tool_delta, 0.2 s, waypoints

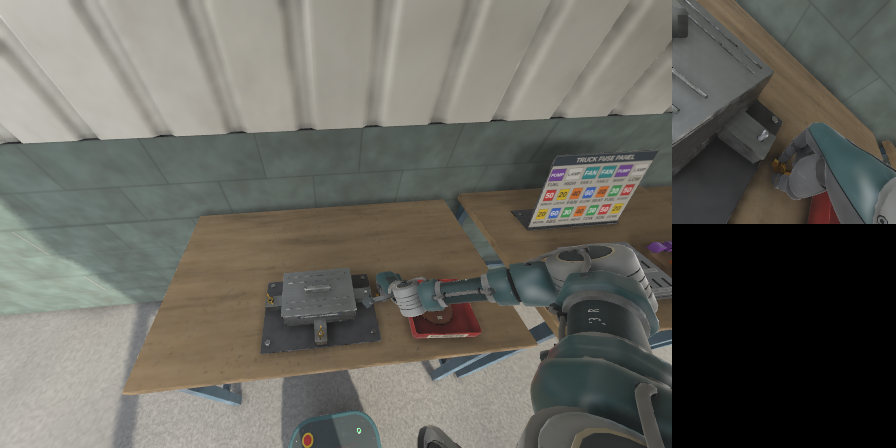R 154 732 350, 1 100 1, -16 -1 99, 5, tips 15 32 125, 15 62 127, 6 43 74, -10 40 66, -21 39 59. Base. Head -8 47. Camera 1568, 0 73 68, 100 0 0

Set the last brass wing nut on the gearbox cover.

R505499467501500500495t501510496i502489496m500500496r500500496l501501496 B500500500 E503500
